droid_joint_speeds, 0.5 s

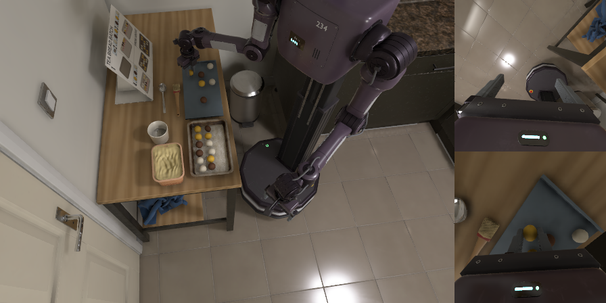R joints -4 3 71 79 -25 -80 38, 196 -580 844, 0 0 -100, -99 -10 0, 28. L joints -5 -1 6 96 -18 -92 12, 423 239 912, 0 1 -100, 0 -100 -1, 110. Torso joints 932. Base. Camera 824 379 2014, -33 -36 -87, -74 68 1

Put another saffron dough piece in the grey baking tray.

[-0.22, -0.20, -0.69, 0.58, 0.26, -0.46, 0.48, 0.77, 0.00, 0.00, 0.00, 0.00, 0.00, 0.00, 0.00, 0.00, 0.000, 0.000, 0.000, 0.000]
